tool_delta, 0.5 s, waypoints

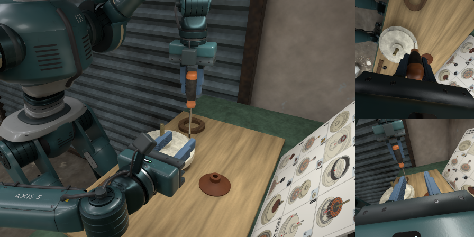R 3 297 432, 50 0 86, 86 0 -50, 44. L 38 266 633, 0 100 0, 95 0 -30, 29. Base. Camera 1318, 0 49 87, 100 0 0

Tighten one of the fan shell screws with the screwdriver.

R500500501500500500500 L500501506499500500471
